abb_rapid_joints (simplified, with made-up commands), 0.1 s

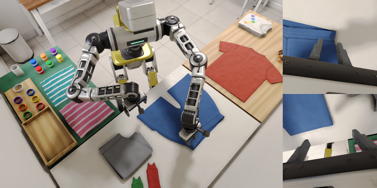R joints 76 34 -72 108 -95 101 -130, 399 -99 125, -4 6 -100, 38 -92 -7, 110. L joints 90 10 -107 47 85 -70 65, 645 132 66, 28 13 -95, 42 -91 0, 35. Torso joints 333. Base. Camera 864 -177 1061, -50 12 -86, 29 96 -3
T_ROB_R: MoveAbsJ [75.8,33.7,-71.8,108.5,-94.8,100.9,-129.9], v10, fine, tool0;
T_ROB_R: g_MoveTo 110.0;
T_ROB_L: MoveAbsJ [89.9,9.7,-106.7,46.5,85.0,-69.9,65.3], v10, fine, tool0;
T_ROB_L: g_MoveTo 35.4;
Set_torso [333.2];
Set_base [0.0,0.0,0.0];

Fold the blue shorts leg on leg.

T_ROB_R: MoveAbsJ [77.9,30.7,-74.8,107.8,-96.4,100.8,-129.3], v150, fine, tool0;
